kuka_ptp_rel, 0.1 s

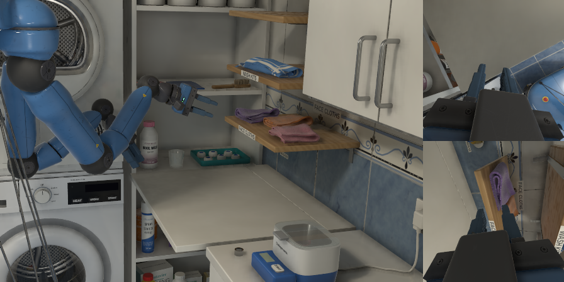R joints -42 34 95 -45 -73 -54, 666 102 301, 94 -8 -34, 34 -3 94, 31. L joints 15 -8 133 13 -96 -56, 455 267 85, 52 -9 -85, -62 -72 -31, 29. Torso joints 681. Base. Camera -9 -1657 677, 35 90 -25, 94 -35 3

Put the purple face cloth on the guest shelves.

R: PTP_REL {A1 -0.11, A2 -0.04, A3 0.20, A4 -0.06, A5 -0.17, A6 -0.06}
